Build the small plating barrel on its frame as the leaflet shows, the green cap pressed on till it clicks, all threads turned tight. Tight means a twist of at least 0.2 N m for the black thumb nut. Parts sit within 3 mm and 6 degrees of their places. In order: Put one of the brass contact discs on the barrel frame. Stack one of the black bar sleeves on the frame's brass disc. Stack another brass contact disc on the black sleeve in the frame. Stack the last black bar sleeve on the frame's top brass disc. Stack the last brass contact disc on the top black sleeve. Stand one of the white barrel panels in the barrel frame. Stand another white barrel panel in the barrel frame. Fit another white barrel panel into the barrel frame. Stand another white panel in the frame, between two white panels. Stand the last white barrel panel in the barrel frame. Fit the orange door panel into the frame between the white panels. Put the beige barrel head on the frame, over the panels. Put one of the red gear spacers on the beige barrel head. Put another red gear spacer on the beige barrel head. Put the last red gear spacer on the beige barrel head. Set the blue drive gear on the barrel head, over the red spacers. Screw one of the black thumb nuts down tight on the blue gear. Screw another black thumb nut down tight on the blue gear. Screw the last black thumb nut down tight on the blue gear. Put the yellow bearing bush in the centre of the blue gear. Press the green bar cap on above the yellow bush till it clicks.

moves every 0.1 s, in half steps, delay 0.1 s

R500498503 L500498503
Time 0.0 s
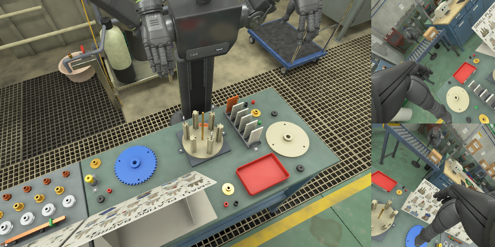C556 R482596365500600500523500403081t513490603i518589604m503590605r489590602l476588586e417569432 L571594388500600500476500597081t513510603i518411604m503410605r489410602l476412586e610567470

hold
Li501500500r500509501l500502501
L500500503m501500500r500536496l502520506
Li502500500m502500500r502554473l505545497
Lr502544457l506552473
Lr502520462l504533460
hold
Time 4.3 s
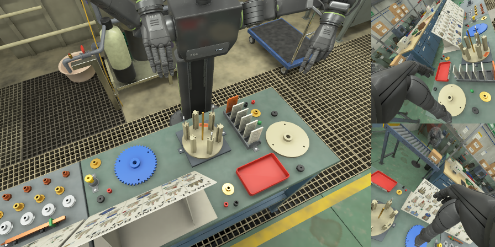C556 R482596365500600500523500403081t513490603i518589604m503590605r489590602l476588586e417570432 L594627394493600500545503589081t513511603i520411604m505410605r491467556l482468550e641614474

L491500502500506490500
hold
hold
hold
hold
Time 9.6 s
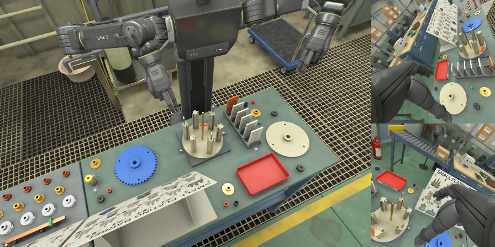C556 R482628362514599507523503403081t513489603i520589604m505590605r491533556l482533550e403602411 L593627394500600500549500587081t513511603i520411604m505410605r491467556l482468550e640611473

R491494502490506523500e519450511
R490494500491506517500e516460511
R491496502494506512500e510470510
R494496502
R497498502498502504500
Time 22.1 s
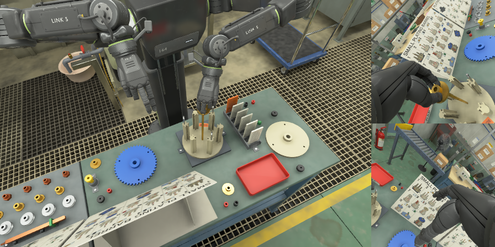C556 R468608345500600500540500408081t513489603i520589604m505590605r491533556l482533550e384576379 L508647365500600500529500596012t513475604i521452606m506450604r492464547l482465542e580590423

hold
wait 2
L504498505t503488497i497508497m499504499
hold
L502498506
hold
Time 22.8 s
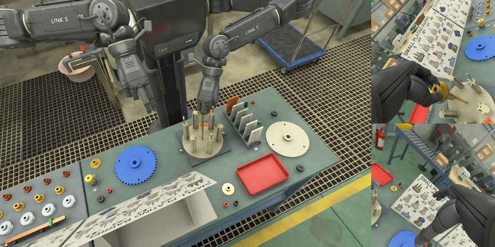C556 R468608345500600500540500408081t513489603i520589604m505590605r491533556l482533550e384576379 L508647365500600500529500596012t514475604i520451606m505451605r492464547l482465542e581590424

hold
hold
L498500501
L496502501
L494504499
L496506501
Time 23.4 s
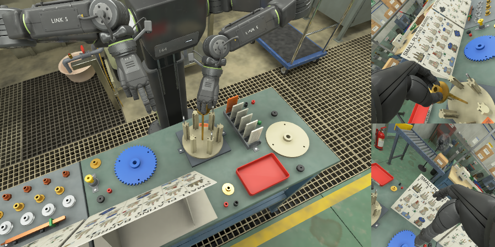C556 R468608345500600500540500408081t513489603i520589604m505590605r491533556l482533550e384576379 L508647365500600500529500596012t514475604i520451606m505451605r492464547l482465542e580590423

L500508503t501488497
L501512504
L502514503
L503514500
L503514500
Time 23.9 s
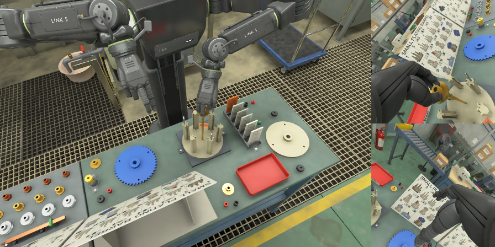C556 R468608345500600500540500408081t513489603i520589604m505590605r491533556l482533550e384576379 L507650365500600500529500596012t513475604i520451606m505451605r492464547l482465542e580592423

L501514502
L501520504
L502528506
L502538506e497518492
L502546503
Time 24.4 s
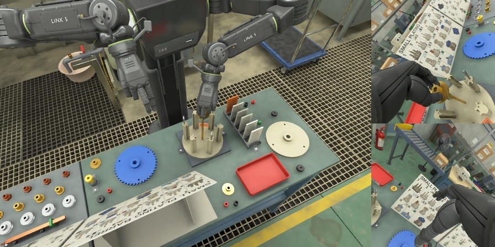C556 R468608345500600500540500408081t513489603i520589604m505590605r491533556l482533550e384576379 L507654364500600500529500596012t513475604i520451606m505450605r492464547l482465542e580594422

L501556504t500488497
L501562504
L501554504
L501544504
L502530503
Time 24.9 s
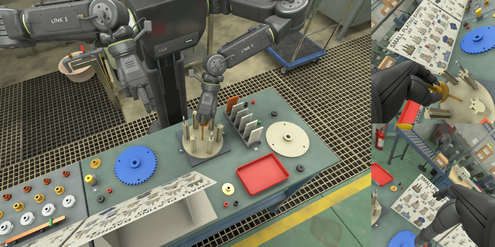C556 R468608345500600500540500408081t513489603i520589604m505590605r491533556l482533550e384576379 L507665364500600500529500596012t512475604i520451606m505450605r492464547l482465542e580600420

L502522503
hold
Lt501491498i499507498m500503499
L501502502t500497499i500502499m500501499
L501502502t500501500i500499500m500499500
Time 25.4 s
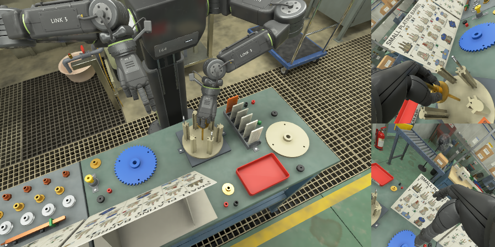C556 R468608345500600500540500408081t513489603i520589604m505590605r491533556l482533550e384575379 L507668365500600500529500596012t512475605i520451606m505450605r492464547l482465542e580603420

Lt500501500i499499500m500499500
L501500504t500502500i499498500m500498500
Lt500502500i499498500m500497500
Lt500505500i500493500m500494500r500501501l500500501
Li500492499m500493500r500502503l500501503
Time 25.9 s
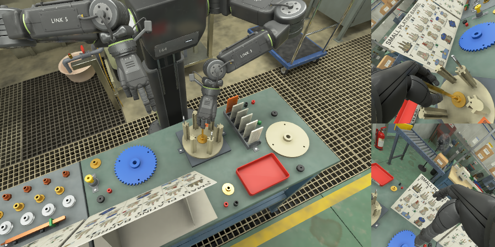C556 R468608345500600500540500408081t513489603i520589604m505590605r491533556l482533550e384576379 L508669365500600500529500596018t512478605i519448606m505447605r492464547l482465542e580604420

Lt500502500r500501505l500502505
Lr500501504l500501503
hold
R502500503t500503501i500495501m500497500 L501496502r500500502l500500501
R514508505t500508501i500489501m500492500 L501480502m501500500r500500502
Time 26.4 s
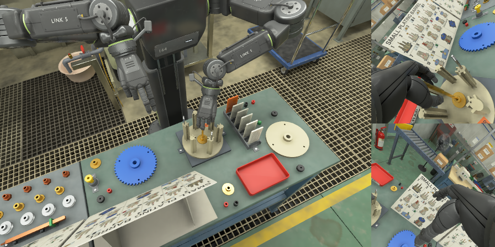C556 R468608345500600500540500408081t513489603i520589604m505590605r491533556l482533550e384576379 L508669365500600500529500596028t512481605i519441605m505441605r492466552l482467547e580604420

R529520505t500512501i500486501m500488500 L500460503r500500503l501501503e501472504
R552538505t500512500i500488500m500488500 L500432503e499448508
R571552503t500511500i500489500m500488500 L501410504t500501500m500499500
R587568498t500512500i500489500m500488500 L505406504500498500500
R598580493t500514500i500489500m500488500 L514414505500496500500
